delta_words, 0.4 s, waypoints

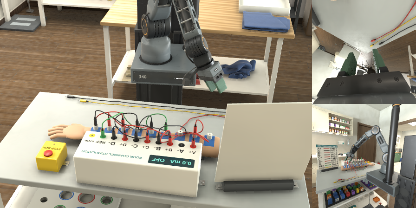R 240 836 1405, 48 87 -10, -48 36 80, 44. Base. Camera 1035, 0 54 84, 100 0 0

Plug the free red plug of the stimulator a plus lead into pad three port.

R right 59 down 39 away 55 tipaway 13 cw 15 tipright 15 B500500500
